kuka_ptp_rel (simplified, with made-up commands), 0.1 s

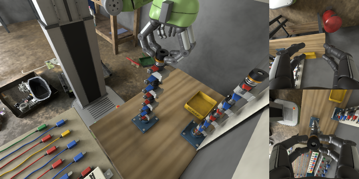R joints -24 16 72 24 60 -147 70, 551 10 1094, 0 0 -100, 97 23 0, 26, tips 18 -22 131, 18 20 130, -18 20 130, -18 -21 130. L joints 69 -32 45 96 75 -131 -116, 294 439 940, 44 -10 -89, 21 98 0, 50, tips 19 33 147, 18 -33 147, -18 -33 147, -18 33 147. Torso joints 809. Base. Camera 708 -250 1285, -46 48 -75, 68 74 5

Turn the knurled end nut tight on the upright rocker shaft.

R: PTP_REL {A1 -0.08, A2 -0.09, A3 0.18, A4 -0.21, A5 -0.24, A6 0.29, A7 -12.33}
R: GRIP(25.9)
L: PTP_REL {A1 0.00, A2 0.02, A3 -0.05, A4 -0.01, A5 -0.04, A6 0.06, A7 -0.06}
L: GRIP(49.7)
